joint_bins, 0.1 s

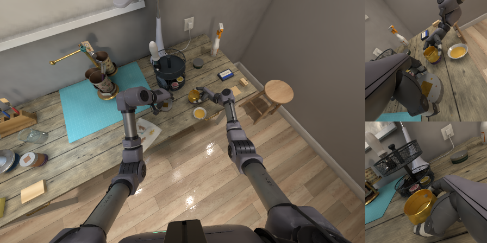R joints 36 6 51 70 -58 -4, 661 -120 49, -5 89 -45, 100 4 -3, 65, tips 14 8 124, 24 87 125, 5 89 125, -12 43 55, -28 40 51. L joints 27 -3 93 -157 92 140, 553 62 150, 0 0 -100, -68 73 0, 67, tips 15 -6 124, 24 -87 125, 5 -89 125, -12 -43 56, -28 -40 51. Torso joints 507. Base. Camera 216 -5 754, 36 -3 -93, -8 -100 0

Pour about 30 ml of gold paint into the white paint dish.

126 128 130 128 130 129 135 128 128 128 128 128 128 128 128 128 128 128 128 128 128 128 128 128 128 128 128 128 138 128 128 128 128 128 128 128 128 128 128 128 128 128 128 128 128 128 128 128
